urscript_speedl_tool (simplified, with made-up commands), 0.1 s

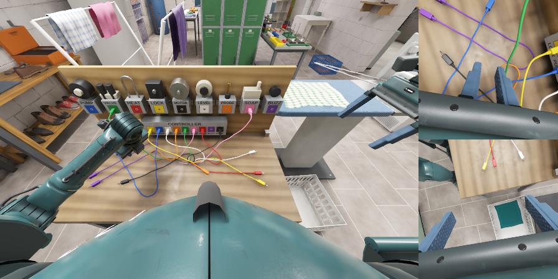R 403 262 272, -43 90 -3, -1 2 100, 110. L -305 446 332, -40 88 26, 52 -1 85, 23. Base. Head 0 49. Camera 577, 0 75 66, 100 0 0

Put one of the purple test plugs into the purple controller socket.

right: speedl(in_tool([0.000, 0.000, 0.000, 0.00, 0.00, 0.00]), a=5)
right: rq_move(0)
left: speedl(in_tool([0.102, -0.075, -0.005, 0.35, 0.00, -0.67]), a=5)
left: rq_move(202)
set_base([0.000, 0.000, 0.00])
set_head([0.00, 0.00])
